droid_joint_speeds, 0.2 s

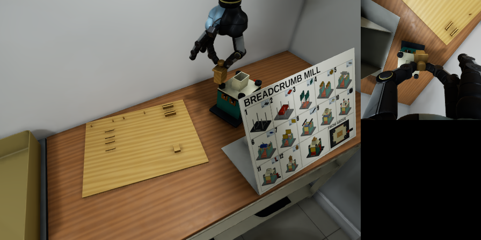R joints -5 31 -14 105 13 43 -42, 716 -63 262, 5 2 -100, 90 43 5, 18, tips 0 -21 176, 30 98 175, 0 20 178, -30 95 176. Torso joints 628. Base. Camera 220 311 653, 62 -25 -74, -45 -89 -8

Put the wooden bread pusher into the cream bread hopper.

[0.23, -0.05, -0.16, -0.06, 0.01, 0.13, 0.09, 0.98, 0.000, 0.000, 0.000, 0.000, 0.000, 0.000, 0.000, 0.000, 0.000, 0.000, 0.000, 0.000, 0.001, 0.000, 0.000, 0.00]
